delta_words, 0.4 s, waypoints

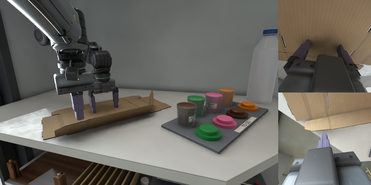R -179 183 440, 1 100 0, 86 -1 51, 0. L -157 250 677, 0 100 0, -84 0 -54, 94. Base. Camera 265, -1 27 96, 100 3 0

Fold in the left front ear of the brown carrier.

R left 31 down 35 near 15 tipaway 0 L left 3 down 10 tipaway 0 B500500500
